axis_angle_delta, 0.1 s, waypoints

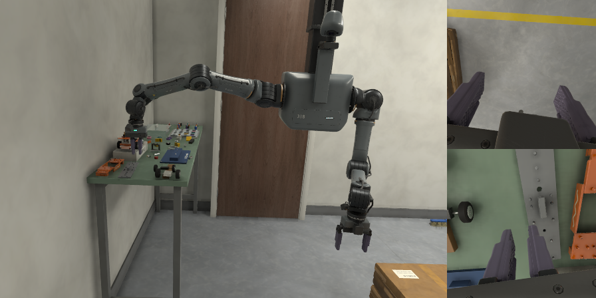R 186 -843 942, 0 0 -100, 18 -98 0, 20. L 451 108 683, 0 0 -100, 0 -100 0, 94. Base. Camera 1533 -353 1325, -97 -6 -25, -7 100 5

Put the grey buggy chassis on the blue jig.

right position: 1.7 -3.3 0.0; rotation: -0.91 -0.39 -0.16 0.2
left position: 0.0 0.0 0.1
base: 0.0 0.0 0.0
